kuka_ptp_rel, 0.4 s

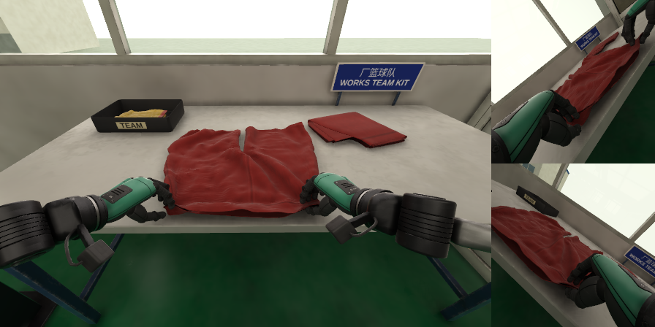R joints 107 76 -103 137 -153 44 -105, 523 -147 833, 33 20 -92, 90 24 37, 11, tips 15 37 124, 20 61 127, 4 63 126, -14 65 123, -30 67 111. L joints 38 85 -35 136 38 -30 46, 512 187 831, 37 -20 -91, -80 42 -42, 11, tips 15 -36 124, 22 -60 126, 3 -63 126, -14 -65 123, -30 -66 111. Torso joints 130. Base. Head 0 20. Camera 220 0 1177, 81 0 -59, 0 -100 0

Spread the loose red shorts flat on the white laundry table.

R: PTP_REL {A1 -0.26, A2 0.94, A3 -0.01, A4 1.16, A5 -0.48, A6 0.24, A7 0.13}
R: GRIP(47.7)
R: SET_thumb({thumb_x 0.2, thumb_y -5.5, thumb_z -1.1})
R: SET_index({index_x 0.7, index_y 5.5, index_z -1.3})
R: SET_middle({middle_x -0.2, middle_y 3.8, middle_z -1.0})
R: SET_ring({ring_x 0.7, ring_y 3.9, ring_z -0.6})
R: SET_little({little_x 0.8, little_y 3.1, little_z -1.2})
L: PTP_REL {A1 -0.71, A2 1.97, A3 0.05, A4 0.58, A5 -1.03, A6 1.44, A7 1.89}
L: GRIP(48.6)
L: SET_thumb({thumb_x 0.0, thumb_y 3.7, thumb_z -0.6})
L: SET_index({index_x -1.3, index_y -5.0, index_z -0.9})
L: SET_middle({middle_x 1.0, middle_y -5.9, middle_z -1.0})
L: SET_ring({ring_x 1.9, ring_y -1.7, ring_z -0.6})
L: SET_little({little_x 0.5, little_y -3.5, little_z -1.0})
